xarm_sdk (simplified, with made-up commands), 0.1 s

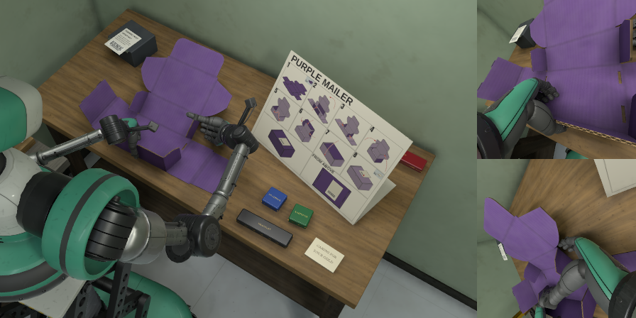R 560 -106 884, 3 100 -6, 52 -6 -85, 96, tips 15 -19 119, 21 112 120, 4 114 120, -13 115 117, -28 112 96. L 433 41 821, -5 -9 -99, -87 -49 9, 56, tips 15 -11 124, 21 -82 126, 4 -83 125, -12 -82 122, -28 -85 109. Base. Camera -241 -602 2103, 50 22 -84, 41 -91 0
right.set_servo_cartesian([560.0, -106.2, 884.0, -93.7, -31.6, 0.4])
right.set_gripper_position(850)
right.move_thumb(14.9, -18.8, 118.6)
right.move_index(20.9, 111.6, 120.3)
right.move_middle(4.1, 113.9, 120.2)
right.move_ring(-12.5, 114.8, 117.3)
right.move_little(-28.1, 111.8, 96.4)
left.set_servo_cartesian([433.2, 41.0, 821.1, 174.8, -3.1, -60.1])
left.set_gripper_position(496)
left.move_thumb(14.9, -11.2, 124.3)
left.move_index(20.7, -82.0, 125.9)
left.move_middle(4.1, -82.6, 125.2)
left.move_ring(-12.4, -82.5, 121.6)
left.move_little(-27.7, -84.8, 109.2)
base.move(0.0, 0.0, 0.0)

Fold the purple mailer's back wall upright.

right.set_servo_cartesian([564.1, -84.9, 883.7, -93.7, -30.6, 0.0])
right.move_thumb(14.9, -13.5, 120.4)
right.move_index(20.9, 109.3, 121.1)
right.move_middle(4.1, 112.2, 120.8)
right.move_ring(-12.6, 114.7, 117.3)
right.move_little(-28.1, 111.9, 96.4)
left.set_servo_cartesian([431.3, 40.7, 812.4, 173.2, -3.2, -60.1])
left.set_gripper_position(365)
left.move_thumb(15.0, -15.8, 124.1)
left.move_middle(4.1, -81.3, 127.0)
left.move_ring(-12.4, -82.7, 121.7)
